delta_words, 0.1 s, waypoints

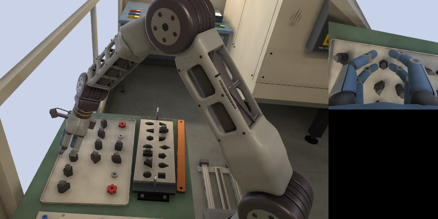R -267 635 664, -37 93 -8, -22 0 98, 25, tips 19 -21 146, 18 20 147, -18 21 146, -18 -20 146. Base. Camera 1518, 6 56 83, 100 -10 0

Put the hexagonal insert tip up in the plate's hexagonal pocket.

R down 11 tipaway 0t500500500i500501499m500500500r500499500
